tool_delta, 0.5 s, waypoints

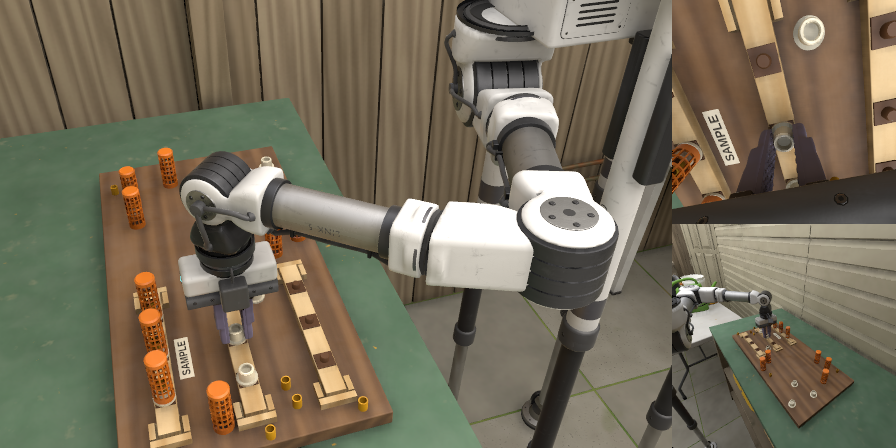R -128 649 608, 0 100 0, 95 0 30, 19. Base. Camera 702, 0 62 79, 100 0 0

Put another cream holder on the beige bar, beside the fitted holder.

R500500496500500500515
